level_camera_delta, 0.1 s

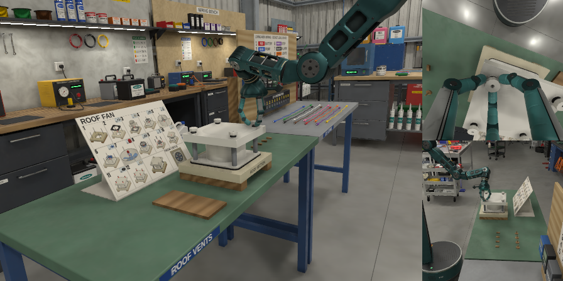R 148 241 1153, 0 100 0, -69 0 -72, 28, tips 0 -23 152, 19 11 152, -19 11 152. Base. Camera 1233, -2 26 97, 100 6 0

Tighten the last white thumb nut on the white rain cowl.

R501500500500446500505t500496500i503502500m496502500 B500500500
